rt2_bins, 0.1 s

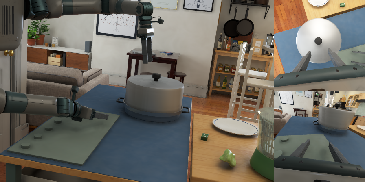R 510 249 42, -5 94 -34, 100 5 0, 86. L 555 572 279, 18 4 -98, 27 -96 1, 75. Base. Camera 1390 -833 535, -51 82 -25, 83 55 10

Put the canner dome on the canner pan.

0 128 128 128 128 128 128 85 122 126 129 128 128 128 106 128 128 128
